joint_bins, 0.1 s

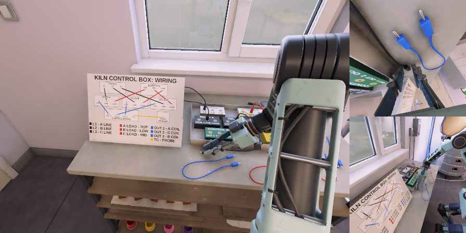R joints 8 38 -15 106 55 70 35, 486 36 26, 1 71 -71, -100 2 1, 26. Torso joints 241. Base. Camera 5 142 588, 77 6 -63, 8 -100 0

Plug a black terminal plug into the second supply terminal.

128 128 128 128 128 128 128 49 128 128 128 128
